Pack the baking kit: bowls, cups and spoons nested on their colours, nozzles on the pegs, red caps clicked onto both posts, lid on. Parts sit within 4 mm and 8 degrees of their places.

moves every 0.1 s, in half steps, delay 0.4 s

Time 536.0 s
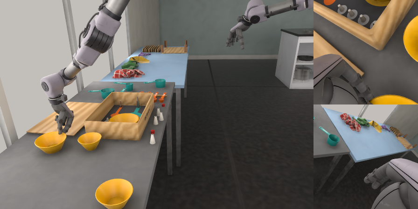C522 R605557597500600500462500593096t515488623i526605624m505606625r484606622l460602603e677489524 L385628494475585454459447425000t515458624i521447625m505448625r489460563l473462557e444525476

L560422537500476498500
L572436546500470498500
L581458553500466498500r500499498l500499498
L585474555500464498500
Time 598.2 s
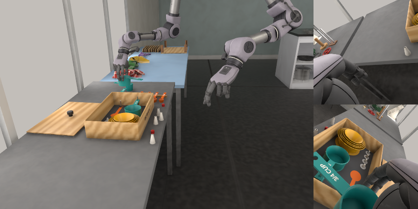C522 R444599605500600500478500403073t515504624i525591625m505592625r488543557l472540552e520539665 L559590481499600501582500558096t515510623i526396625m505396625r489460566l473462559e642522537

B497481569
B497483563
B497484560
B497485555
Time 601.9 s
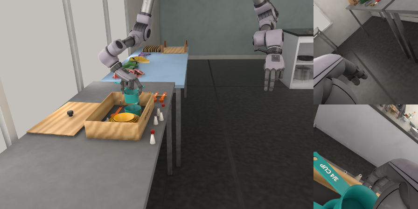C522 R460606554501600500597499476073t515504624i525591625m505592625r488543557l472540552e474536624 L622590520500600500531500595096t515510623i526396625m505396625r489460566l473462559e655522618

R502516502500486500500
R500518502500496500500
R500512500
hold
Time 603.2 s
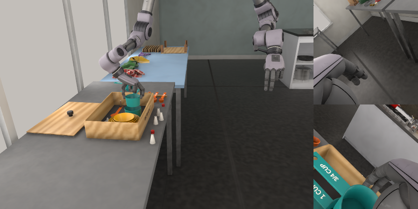C522 R461612555500600501600500505073t515504624i525591625m505592625r488543557l472540552e476534613 L622590520500600500531500595096t515510623i526396625m505396625r489460566l473462559e655522618

R500532500
R498532500
R500526498
R500522500
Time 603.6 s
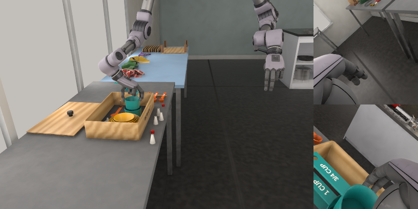C522 R460616555500600503600499505072t516504624i525591625m505592625r488543557l472540552e475533609 L622590520500600500531500595096t515510623i526396625m505396625r489460566l473462559e655522618

hold
R500502500
hold
hold
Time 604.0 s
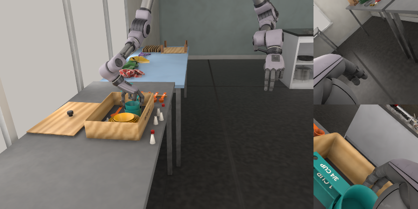C522 R460622555500600503600500505072t516504624i525591625m505592625r488543557l472540552e474530603 L622590520500600500531500595096t515510623i526396625m505396625r489460566l473462559e655522618

R500504500t500506500i500497500m500497500
R500508500t500502500i500499500m500499500
R500506498t500499500i500501500m500501500
R500504500
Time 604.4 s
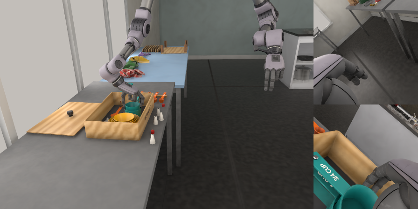C522 R460623555500600503600500505072t516504624i525591625m505592625r488543557l472540552e474529601 L622590520500600500531500595096t515510623i526396625m505396625r489460566l473462559e655522618

Rt500499500i500501500m500501500
R500496500i500501500m500501500
R498482502t500497500i500503500m500503500
R495470510t500493500i501506500m500506500r500499503l500499502
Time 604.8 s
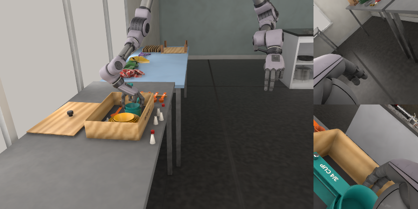C522 R460625555500600503600500505075t516502624i525592625m505593625r488543557l472540552e473528600 L622590520500600500531500595096t515510623i526396625m505396625r489460566l473462559e655522618

R484458535500504500500r500498506l500499504
R473450561500508500500i500503500m500503500r500498507l500499505
R463460582500508500500l500499505
R459472592498510498500r500499504l500499504
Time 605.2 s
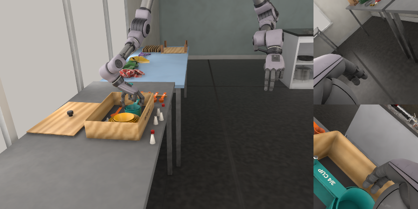C522 R460622555500600502600500505079t515501624i525594625m505595625r488543557l472540552e474529602 L622590520500600500531500595096t515510623i526396625m505396625r489460566l473462559e655522618

R459486596498512498500
R457494598500512500500
R457498594500510500500
R455500596498510500500
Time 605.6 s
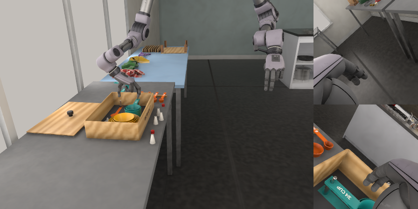C522 R454613569500600502600500500089t515495624i525599625m505599625r489541564l473538557e472536623 L622590520500600501531500595096t515510623i526396625m505396625r489460566l473462559e655522618

R457504596498510500500
R459510596500510500500
R459518590500510500500
R461524582498510500500
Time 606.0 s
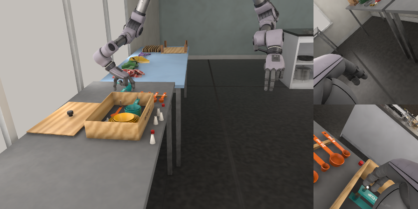C522 R444611590500600501600500491089t515495624i525598625m505599625r489540566l473538559e462533647 L622590520500600501531500595096t515510623i526396625m505396625r489460566l473462559e655522618

R475528555498508500500
R488526527
R498516508
R500506502
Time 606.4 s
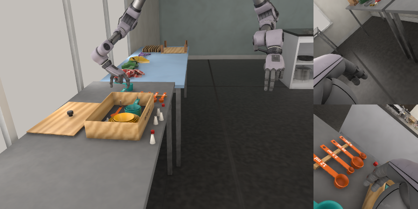C522 R435614610500600500599500484089t515495624i525598625m505599625r489540566l473538559e453524663 L622590520500600501531500595096t515510623i526396625m505396625r489460566l473462559e655522618

hold
hold
R500510500t500504500i500498500m500498500
R500522500i500499500m500499500
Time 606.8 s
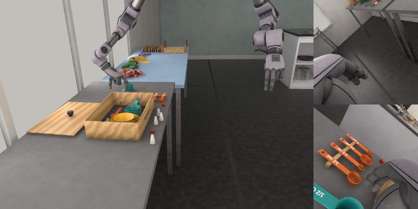C522 R433619616500600500598500481089t515495624i525598625m505599625r489540566l473538559e451523665 L622590520500600500531500595096t515510623i526396625m505396625r489460566l473462559e655522618

R500538500t500512501i500495501m500495500r500500499l500500499
R500546500t499502500i500498500m500498500r500500501l500500501
R500540500i500498500m500497500
R502528500r500500501l500500501
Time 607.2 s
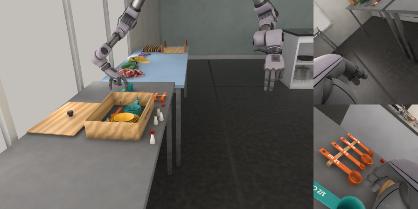C522 R433620616500600500598500481086t516497624i525597625m505598625r489540566l473538559e452523664 L622590520500600500531500595096t515510623i526396625m505396625r489460566l473462559e655522618

Rt500498500
R500502500
hold
hold
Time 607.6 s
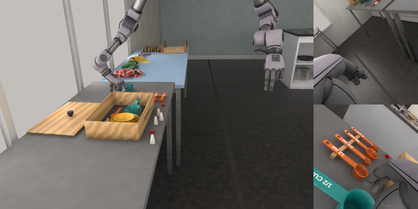C522 R433629616500600500598500481079t515501624i525595626m505595625r489540566l473538560e455528656 L622590520500600500531500595096t515510623i526396625m505396625r489460566l473462559e655522618

Rt500502500i500499500m500498500
R500500500t500506500i500495500m500495500
Rm500495500
Rt500505500i500495500m500495500
Rt500505500i500495500m500495500
Rt500505500i500495500m500495500
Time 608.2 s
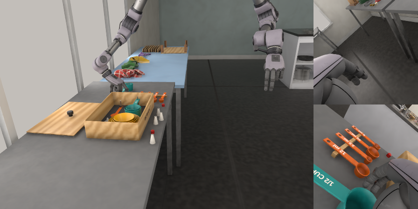C522 R433630616500600500598500481078t515500624i525594625m505593625r489540567l473538560e455528654 L622590520500600500531500595096t515510623i526396625m505396625r489460566l473462559e655522618

Rt500505500i500495500m500495500
Rt500500501i500495500m500495500
Rt500503500i500499500m500499500r500500499
Rt501509500i500498500m500498500r500500497l500500498
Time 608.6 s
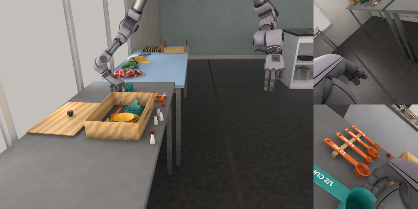C522 R433630616500600500598500481065t515507624i524587625m505587625r489540567l473538560e455528654 L622590520500600500531500595096t515510623i526396625m505396625r489460566l473462559e655522618

R500498500t501511500
R500484500i500497500m500497500r500500497l500500497
R498464500i500496500m500496499r500500497
R498436500i500495500m500495499r500500497l500500498
R500412496t500507499r500500497l500500498
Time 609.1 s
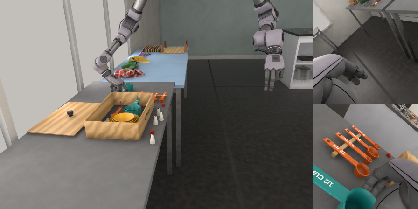C522 R433630616500600500598500481062t515508625i524585625m505585625r489540565l473538559e455528654 L622590520500600500531500595096t515510623i526396625m505396625r489460566l473462559e655522618

R509404482
R518406463r500501497l500500498
R529432438500500498500
R537458418t500508500m500496500l500501498
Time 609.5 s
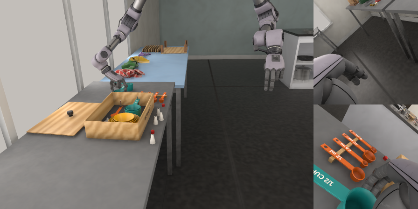C522 R433622616499600500598501481061t515509625i524586625m505585625r489540562l473538557e453524663 L622590520500600500531500595096t515510623i526396625m505396625r489460566l473462559e655522618

R543480404500498498500i500496500r500501499l500501498
R543494404
R543500402
R544500400r500501499l500501499
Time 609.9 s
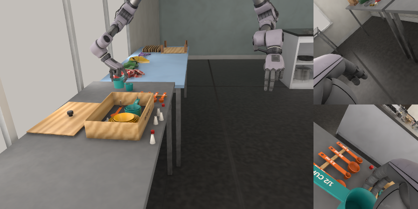C522 R436603609499600500598501481061t515509624i524585625m505585625r488541558l473538554e446516671 L622590520500600501531500595096t515510623i526396625m505396625r489460566l473462559e655522618

R543500402500498500500
R545502402
R543504404
R541510408500498502500
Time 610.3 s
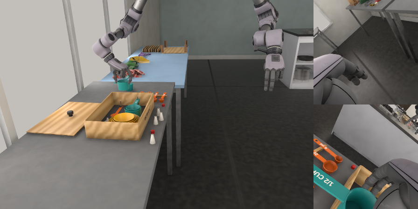C522 R446601587500600500598500482061t515509624i524585625m505585625r488542557l473539552e457529656 L622590520500600500531500595096t515510623i526396625m505396625r489460566l473462559e655522618

R532530430
R520548457
R509544480
R502528494498500500500
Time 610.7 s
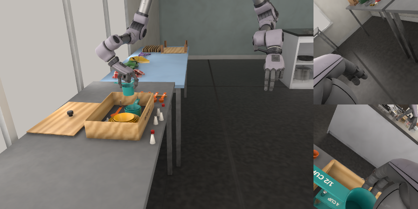C522 R456601566501600501599500483061t515509624i524585625m505585625r488543557l472540552e469536634 L622590520500600500531500595096t515510623i526396625m505396625r489460566l473462559e655522618

R500514502
hold
hold
R498500500
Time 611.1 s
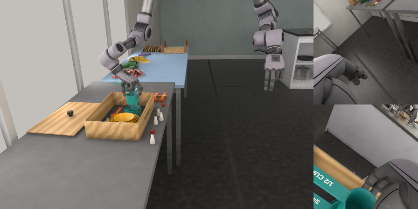C522 R461609555500600501599500484061t515509624i524585625m505585625r488543556l472540552e475536619 L622590520500600500531500595096t515510623i526396625m505396625r489460566l473462559e655522618

hold
R500500500
R500504500502500500500
R498510500
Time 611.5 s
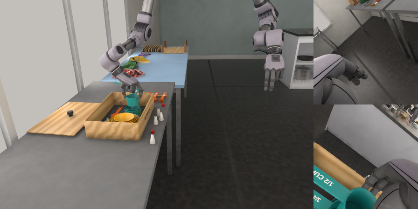C522 R461611555500600500599500484061t515509624i524585625m505585625r488543556l472540552e475536619 L622590520500600500531500595096t515510623i526396625m505396625r489460566l473462559e655522618

R498512500502498500500
R498512500502498498500
R498520500t502508500
R498528500
R500534500
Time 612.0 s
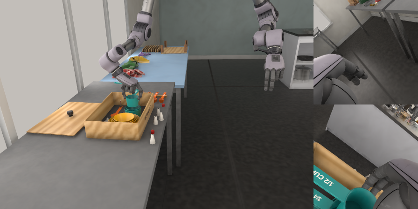C522 R460612555500600501599500484061t515509624i524585625m505585625r488543556l472540552e475536618 L622590520500600500531500595096t515510623i526396625m505396625r489460566l473462559e655522618

R500530498
R500526500
R502520500
R502510500t499508500
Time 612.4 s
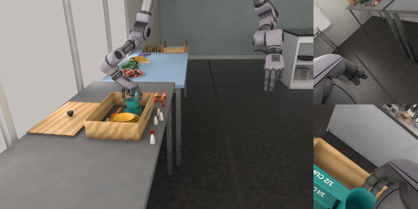C522 R460617555501600502599499485061t516509624i524585625m505585625r488543556l472540552e474534614 L622590520500600500531500595096t515510623i526396625m505396625r489460566l473462559e655522618

R500502500
hold
hold
R500502500t500504500i500498500m500498500
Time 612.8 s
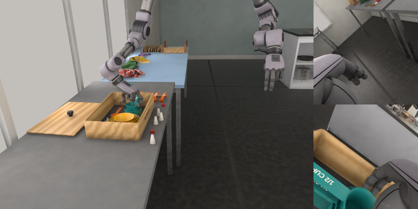C522 R460623555501600502599499485061t516509624i524585625m505585625r488543556l472540552e474533609 L622590520500600500531500595096t515510623i526396625m505396625r489460566l473462559e655522618

Rt501500500i500501500m500499500
R500502498t500499500m500501500
R500502500i500501500
R500500500t500499500i500501500m500502500
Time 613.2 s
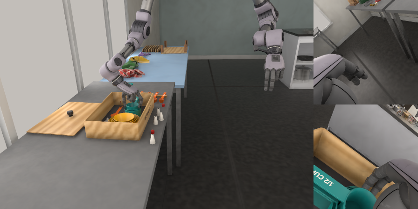C522 R460623555501600502599499485061t515509625i524585625m505585625r488543556l472540552e474532609 L622590520500600500531500595096t515510623i526396625m505396625r489460566l473462559e655522618

R500496500t500499500i500502500
R500484504t500495500i500505500m500505500
R497470514500496500500t500494500m500506500r500498504l500499504
R494458542500490500500r500498506l501498505
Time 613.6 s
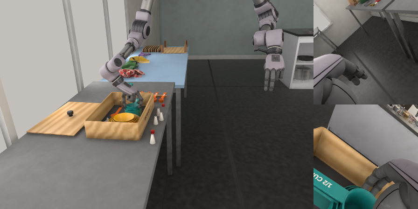C522 R460624555501600502599499485064t515507624i524586625m505586625r488543556l472540552e474532609 L622590520500600500531500595096t515510623i526396625m505396625r489460566l473462559e655522618

R490456568500486500500t500498500r500498507l501498506
R485466591502480500500i500501500r500499506l500499504
R484478601500478500500l500500503
R484488605500478500500
